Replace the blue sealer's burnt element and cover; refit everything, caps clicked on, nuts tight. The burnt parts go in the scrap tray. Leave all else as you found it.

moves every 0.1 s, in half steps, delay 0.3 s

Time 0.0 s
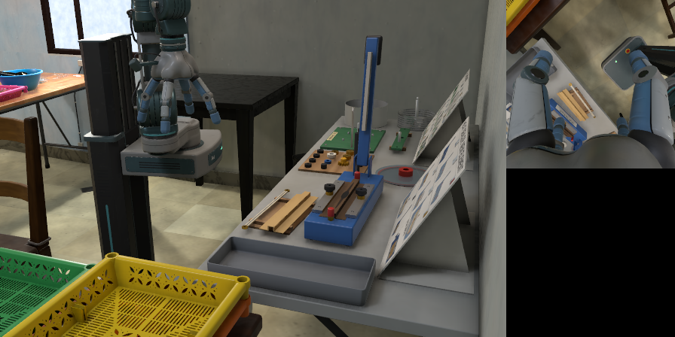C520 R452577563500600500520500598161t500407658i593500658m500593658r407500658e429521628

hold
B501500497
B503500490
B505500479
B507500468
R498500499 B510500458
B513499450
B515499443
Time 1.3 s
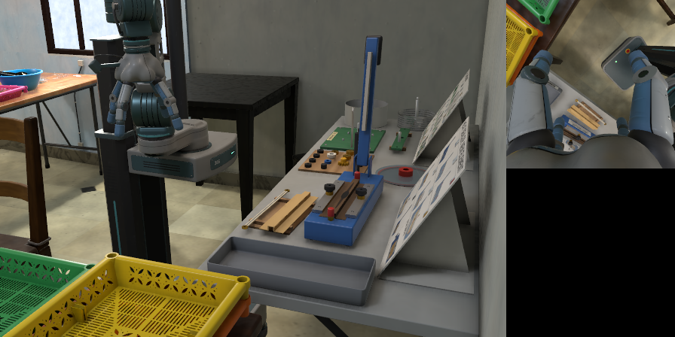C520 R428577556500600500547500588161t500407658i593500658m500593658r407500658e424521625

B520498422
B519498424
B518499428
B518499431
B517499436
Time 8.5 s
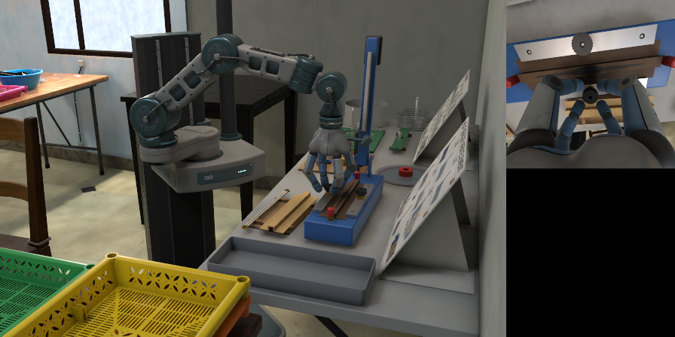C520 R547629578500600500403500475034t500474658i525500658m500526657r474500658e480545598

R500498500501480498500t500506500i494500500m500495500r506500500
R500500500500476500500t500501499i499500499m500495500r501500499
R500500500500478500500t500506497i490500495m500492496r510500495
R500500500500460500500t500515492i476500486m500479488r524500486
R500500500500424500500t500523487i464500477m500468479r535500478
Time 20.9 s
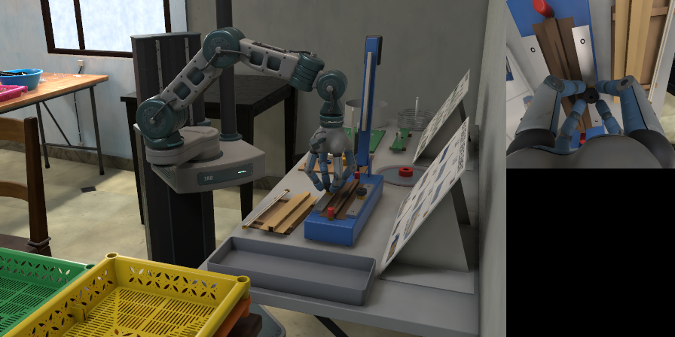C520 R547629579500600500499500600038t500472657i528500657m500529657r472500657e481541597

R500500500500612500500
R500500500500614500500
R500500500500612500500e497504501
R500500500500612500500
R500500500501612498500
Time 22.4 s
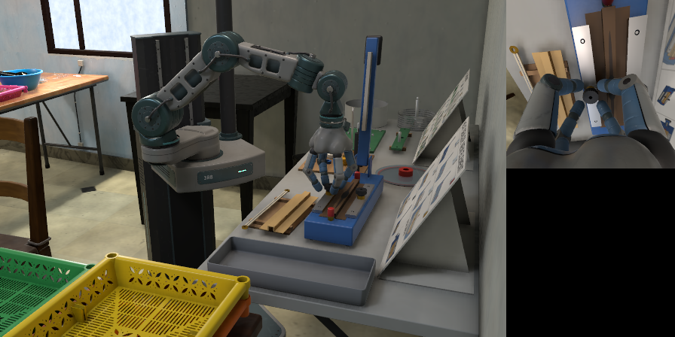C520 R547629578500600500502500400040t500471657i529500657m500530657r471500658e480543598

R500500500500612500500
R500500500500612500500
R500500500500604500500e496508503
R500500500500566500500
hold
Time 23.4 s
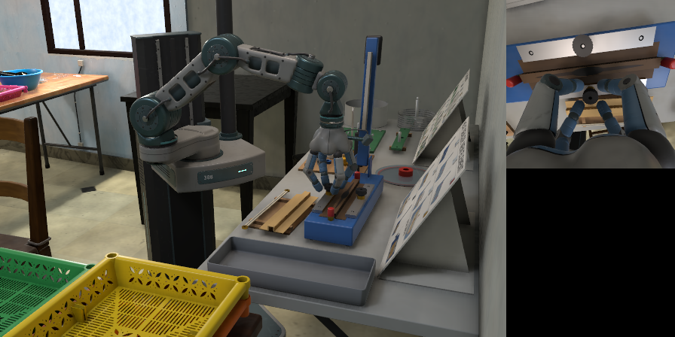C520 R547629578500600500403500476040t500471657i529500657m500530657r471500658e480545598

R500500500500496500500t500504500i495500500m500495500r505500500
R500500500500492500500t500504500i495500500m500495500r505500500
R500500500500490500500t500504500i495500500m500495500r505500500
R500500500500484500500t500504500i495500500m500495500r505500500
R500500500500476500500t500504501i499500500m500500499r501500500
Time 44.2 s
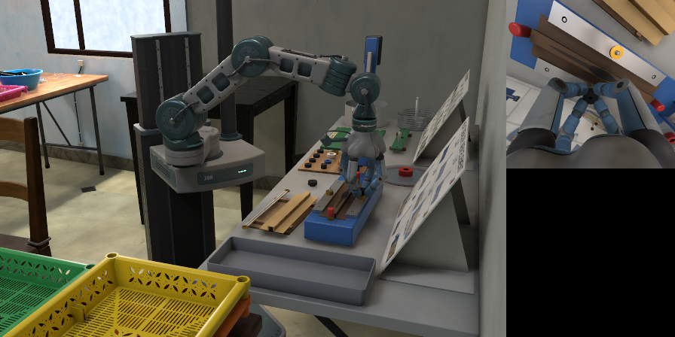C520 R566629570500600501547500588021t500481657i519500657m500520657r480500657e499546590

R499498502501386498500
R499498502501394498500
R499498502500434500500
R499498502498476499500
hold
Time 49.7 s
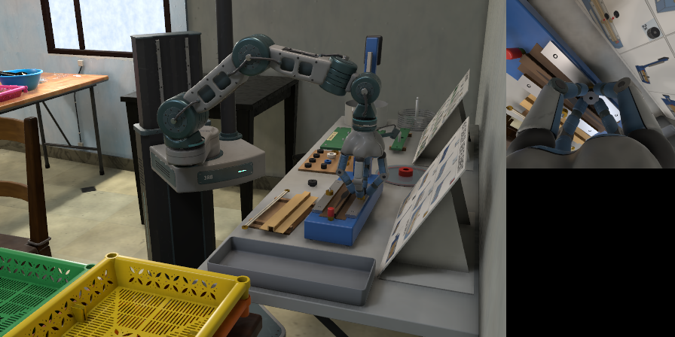C520 R566629570500600500485500401021t500481656i520500657m500521657r480500657e499545591

R501498498503388499500
R500498500502386501500
R500498500500386500500
R502498501500388500500
R502498501500388500500
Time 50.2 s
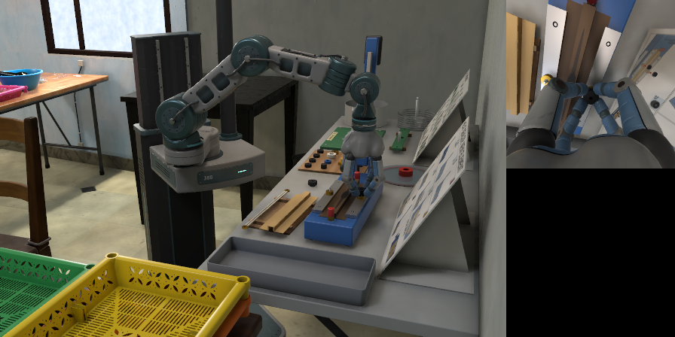C520 R566629570500600500578500437021t500481657i520500657m500521657r480500656e499545590

R502498501500386500500e500506500
R502498501500386500500
R502498501500388500500
R502498501500388500500
R502498501500386500500e497506501
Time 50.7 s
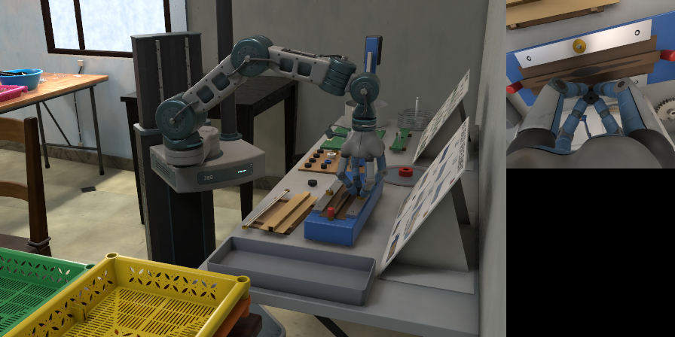C520 R566629570500600500594500535021t500481657i520500657m500521657r480500656e499546590

R501498503500386500500
R501498503500386500500
R501498503500386500500i468501479m500464475r532501479
R501498503500388500500
R499498502500388500500e496502503
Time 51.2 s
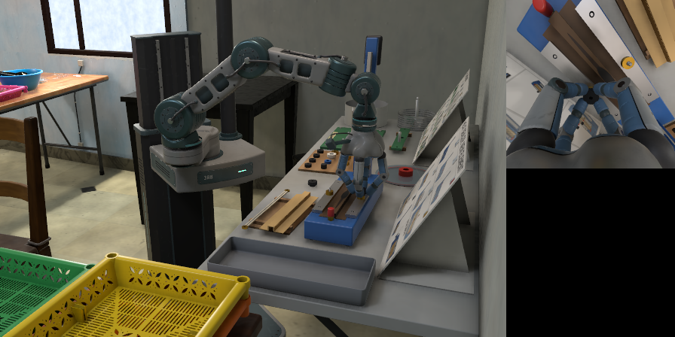C520 R566629570500600500517500599021t500481657i520500657m500521657r480500656e499546590

R499498502500394500500
R499498502500432500500
hold
hold
hold
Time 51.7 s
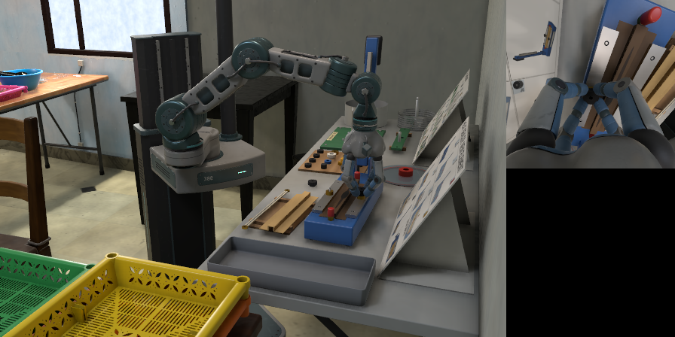C520 R566629570500600500432499574021t500481657i520500657m500521657r480500656e499547590

R499498502500504500500t500512494i483501491m500480489r517501491
R500498500500510500500t500499500i499500500m500499500r499500500
R500498500500528500500t500498500i502500500m500502500r498500500
R500498500500550500500t500496500i504500500m500504500r496500500
R500500500500578500500t500493500i507500499m500507499r493500500e496500500
R500500500500600500500t500492500i507500499m500507499r493500500
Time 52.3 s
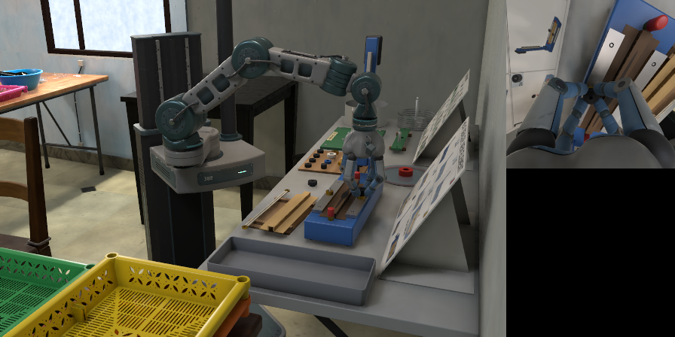C520 R566629570500600500435500576024t500479657i522500657m500522658r478500657e499547590

R500500500500612500500t500495500i505500500m500504500r495500500
R500500500500614500500e500500500
R500500500500612500500i500500501
R498500499500612500500r500500501
R500500500500612500500e503502499
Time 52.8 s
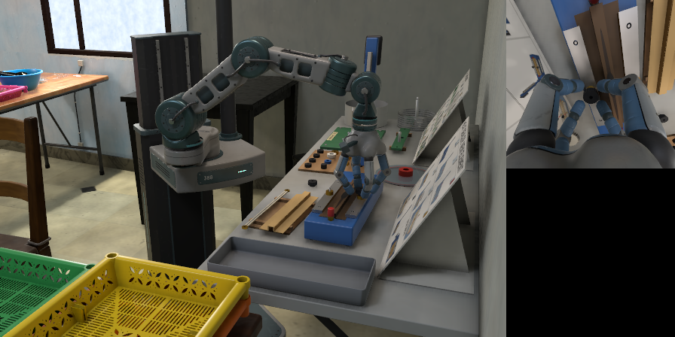C520 R566629570500600500512500599040t500471657i529500657m500529657r471500657e499546590

R500500500499612502500
R500500500500614500500
R500500500500614500500t500500501
R498500499500612500500
R500500500500612500500e500502500
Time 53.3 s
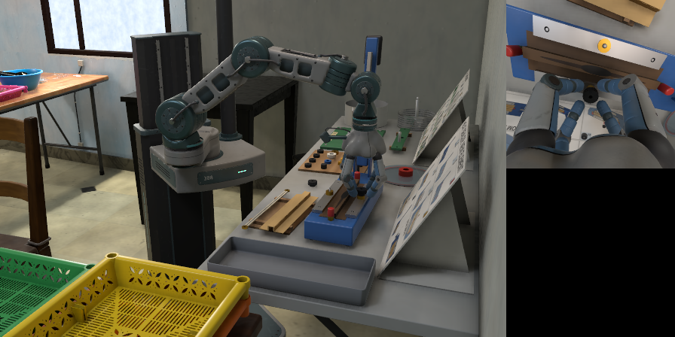C520 R566629570500600500592500540040t500471657i529500658m500529657r471500658e499546591

R500500500500612500500
R500500500500612500500
R500498500501612498500
R500500500501614498500
R500500500500614500500e496502500
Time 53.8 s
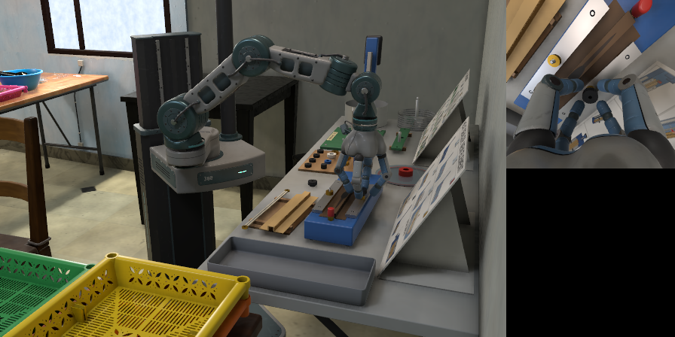C520 R566629570500600499580500441040t500471658i529500658m500529657r471500658e499545591

R500500500500612500500
R500500500500612500500
R498500499500612500500
R500500500500612500500
R500498500500612500500e498504499
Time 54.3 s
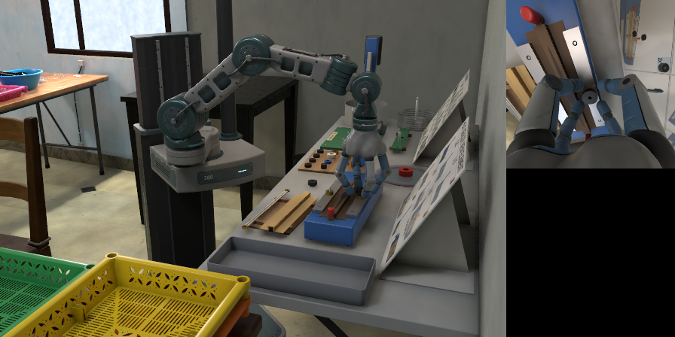C520 R566629570500600500489500401040t500471658i529500658m500529657r471500658e500545590

R500500500500614500500
R500500500500606500500
R499498502500566500500
R500500500500524500500
hold
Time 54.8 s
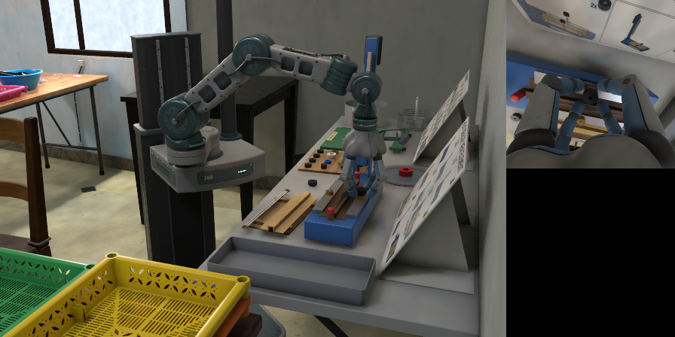C520 R566629570500600500409500459040t500471658i529500658m500529657r471500658e500544590

R500500500
Rt500506500i495500500m500495500r506500500
R499500502500498500500
R500500500500496500500t500506500i495500500r506500500
R500500500500492500500t500506500i495500500m500495500r506500500
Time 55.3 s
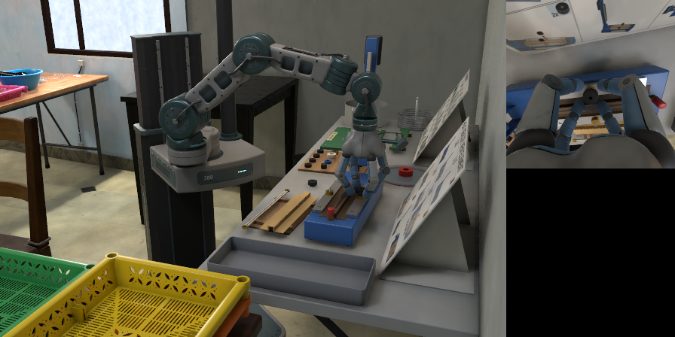C520 R566629570500600500403500478038t500472658i528500658m500529657r472500658e500544590

R500500500500490500500t500506500i495500500m500495500r506500500
R500500500500484500500t500506500i495500500m500495500r506500500
R498500499500476500500t500502499i498500500m500499500r503500499
R498500499500476500500t500511494i485500493m500485493r516500492
R498502499500472500500t500520488i472500483m500472483r529500482
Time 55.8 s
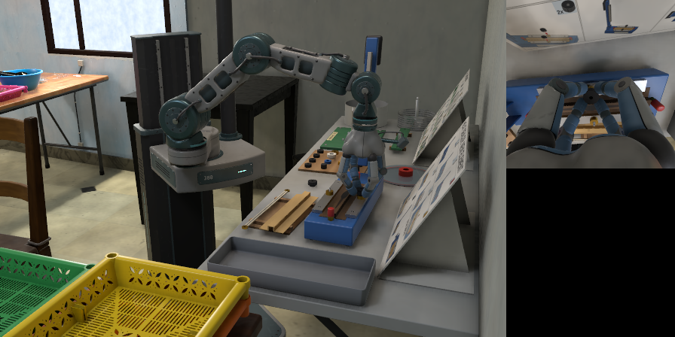C520 R566629570500600500405500469024t500480659i522500658m500523658r479500659e500544590

R500500500500442500500t500525484i464500475m500464476r537500474
R498500499500408500500i465500476r536500475
R499498497500390500500t500524486e496506500
R501498498501386498500i466500477m500466477
R501498498501388498500
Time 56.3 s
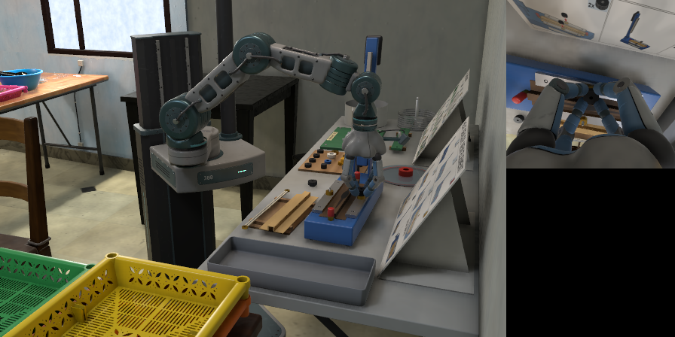C520 R566629570500600500429500429021t500482657i520500657m500521657r481500658e500544591

R501498498500388500500
R501498498500386500500
R501498498501386498500e499504497
R501498498501388498500
R503498499500388500500
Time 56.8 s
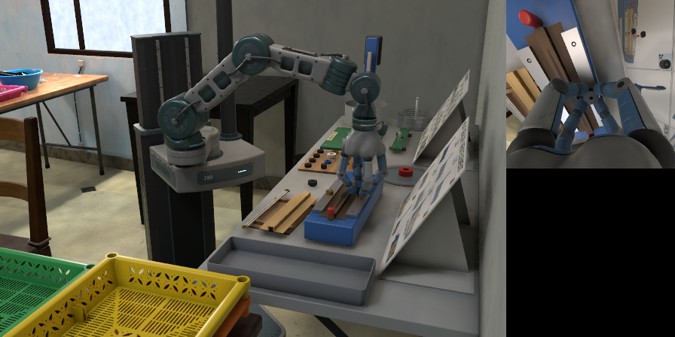C520 R566629570500600500526500403021t500481657i520500657m500521657r481500658e499544591

R503498499500386500500e500504500
R503498499500386500500
R503498499500388500500
R503498499500388500500
R502498501501386498500e501506498
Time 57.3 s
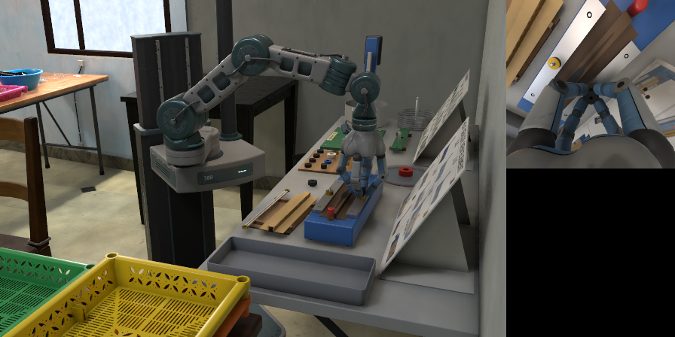C520 R566629570500600500596500474021t500481657i520500657m500521657r481500658e499545590

R502498501501386498500
R502498501500386500500
R502498501500386500500
R502498501500388500500e497506501
R501498503500388500500
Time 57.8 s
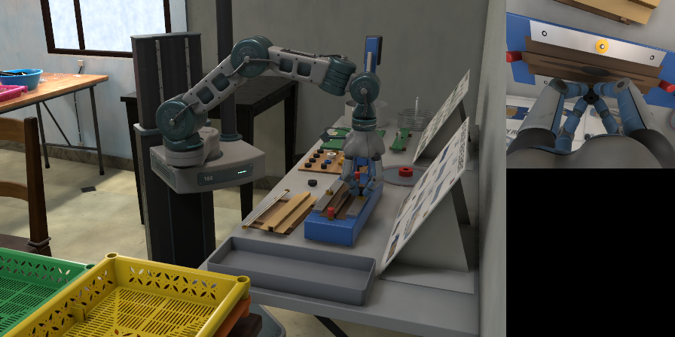C520 R566629570500600500571500570021t500482657i520500657m500521657r481500658e499546590

R501498503500386500500
R501498503500386500500
R499498502501388498500
R499498502501394498500
R499498502500432500500e497506501
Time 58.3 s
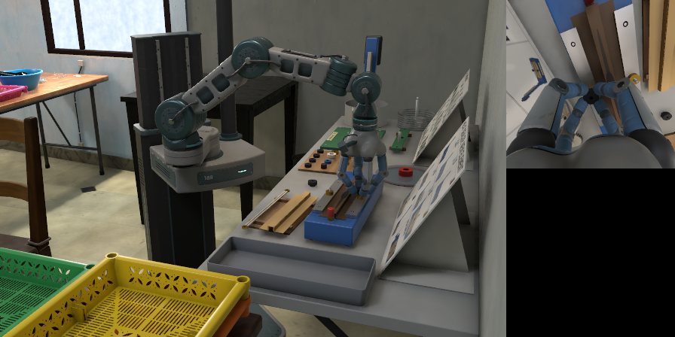C520 R566629570500600500475500597021t500481657i520500657m500521657r481500658e499546590

hold
hold
Rt500521488i468500479m500469480r533500478
Rt500517491i474500484m500475485r527500484
R499498502500502500500t500506498i491500496m500491496r510500496
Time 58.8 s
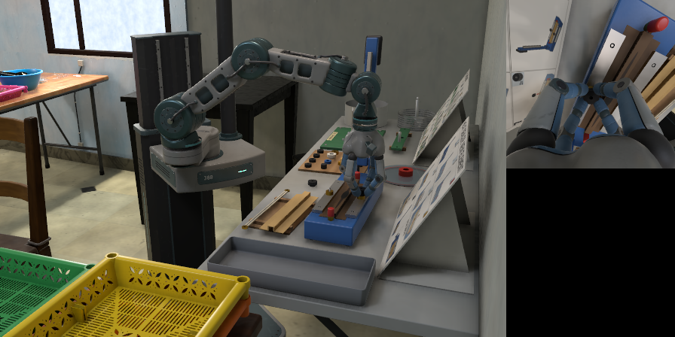C520 R566629570500600500432500573021t500481657i520500657m500521657r481500658e499547590

R499498502500510500500t500499500i501500500m500501500r499500500
R499498502500528500500t500497500i503500500m500503500r497500500
R499500502500548500500t500496499i504500499m500505499r495500499
R500500500500576500500t500491499i508500499m500509500r491500499
R498500499500600500500t500490499i508500499m500506500
R500500500500612500500t500494500i505500500m500503501r495500500e500502500
R500498500500614500500t500499500i501500500r499500500
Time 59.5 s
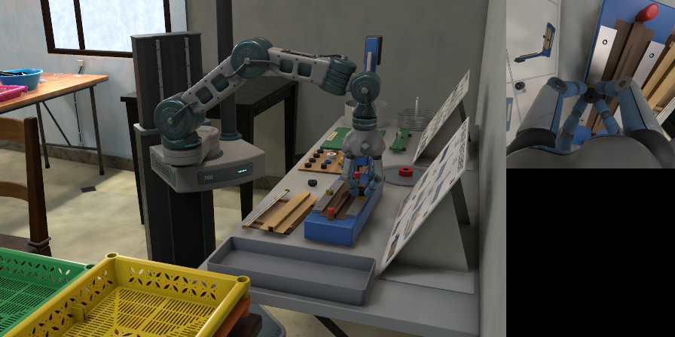C520 R566628570500600500453500588030t500477657i525500657m500525657r476500658e499546590

R500498500500612500500t500501501i499500501
R500500500500612500500t500501501
R500500500500614500500
R499500497502614501500e502502496
R499500497502612501500
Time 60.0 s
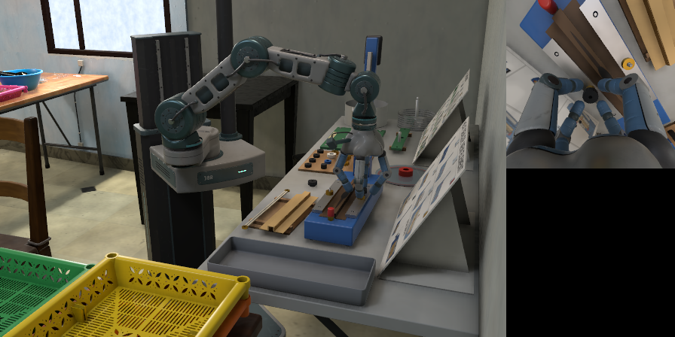C520 R566628570501600500551500586041t500470657i530500657m500530658r470500657e499546591

R500500500500612500500
R501500503500612500500e500504500
R500500500500612500500
R499500497500612500500
R500500500500612500500
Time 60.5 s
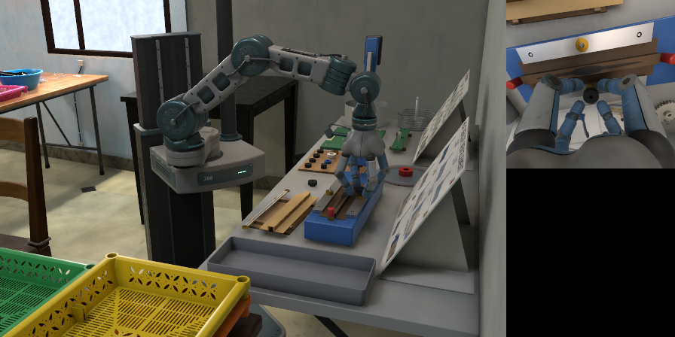C520 R566628570500600500600500499041t500470658i530500658m500530658r471500657e499546591

R499500502500614500500
R500500500500614500500
R500500500500612500500e500502500
R500500500500612500500
R498498499501612498500
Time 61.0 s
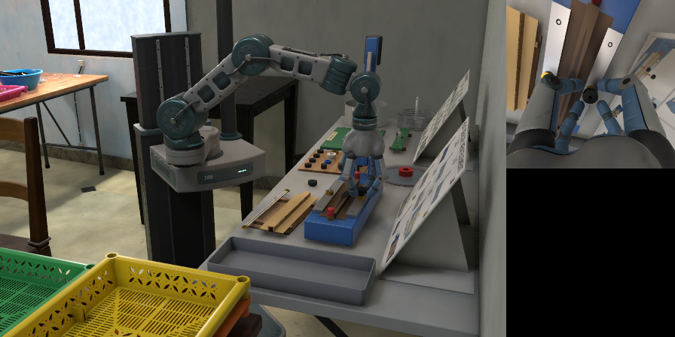C520 R566628570500600500549500413041t500470658i530500658m500530658r471500657e499545591

R500498500501612498500
R500500500500612500500
R500500500500614500500e500500500
R500500500500614500500
R498500499500604500500
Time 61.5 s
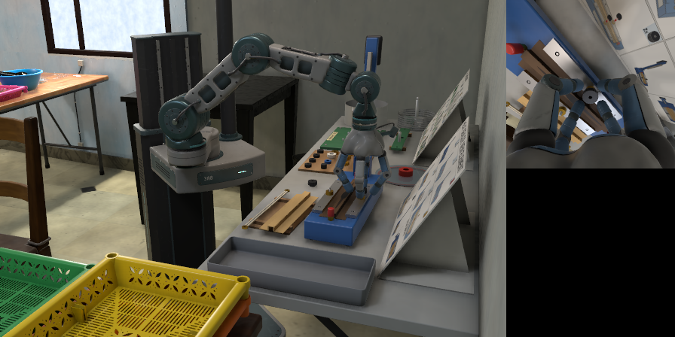C520 R566628570500600500450500413041t500470658i530500658m500530658r471500657e499544591

R500500500500566500500
hold
R500500500500504500500
R500500500
hold
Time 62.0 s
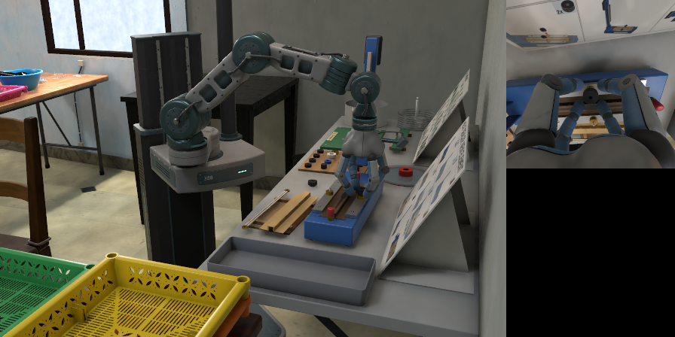C520 R566628570500600500403500477041t500470658i530500658m500530658r471500657e499543590

Rt500506500i494500500m500495500r504500500
R500500500500498500500
R500500500500496500500t500506500i494500500m500495500r504500500
R500500500500492500500t500506500i494500500m500494500r505500500
R500500500500490500500t500506500i494500500m500495500
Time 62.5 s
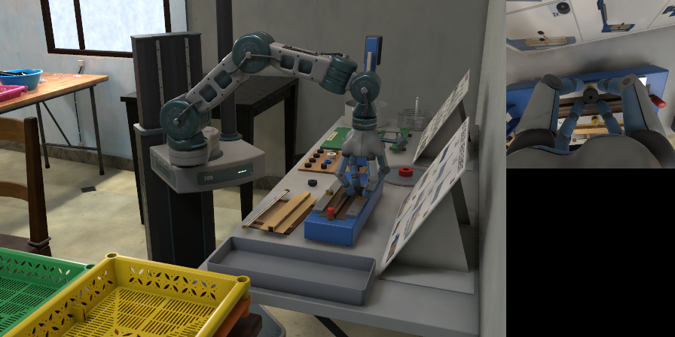C520 R566628570500600500403500477036t500473658i527500658m500528658r472500657e500543590

R500500500500482500500t500506500i494500500m500494500r505500500
R500500500500474500500t500501499i499500499m500499499r505500500
R499500502500460500500t500506497i492500496m500492496r506500497e496508500
R500500500500446500500t500515492i478500488m500478489r519500490
R500500500500422500500t500523488i467500480m500468481r529500482
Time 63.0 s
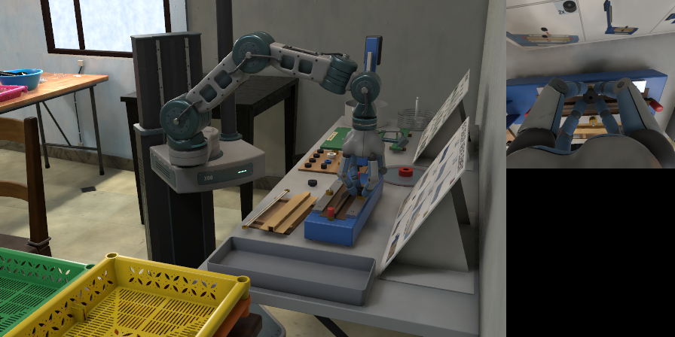C520 R566628570500600500406500466024t500480659i521500659m500522659r478500658e500543590

R500500500500400500500t500526485i463500475m500464476r534500478
R500498500500388500500
R498498499500386500500m500464476r533500478
R500498500500388500500e497506501
R500498500500388500500
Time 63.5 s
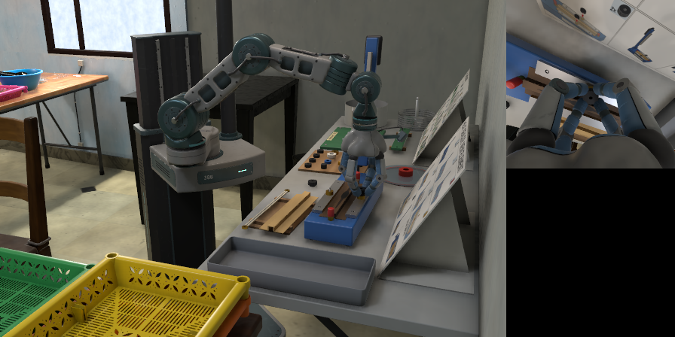C520 R566628570500600500449500414021t500481657i519500657m500521657r480500657e499544591

R500498500500386500500
R501498498502386501500
R501498498502388501500
R501498498500388500500e498506499
R501498498500388500500
